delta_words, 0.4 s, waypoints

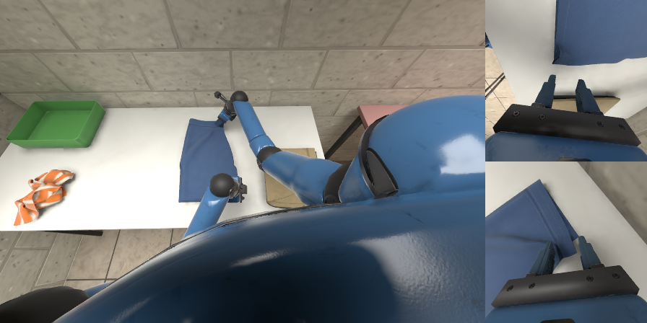R -124 721 626, -49 84 23, 42 0 91, 47. L -8 705 213, 24 95 19, 0 -20 98, 40. Base. Head -22 63. Camera 779, 0 89 45, 100 0 0

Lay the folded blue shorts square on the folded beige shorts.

R right 8 up 11 near 3 tipaway 0 close 1 L right 0 B500500500
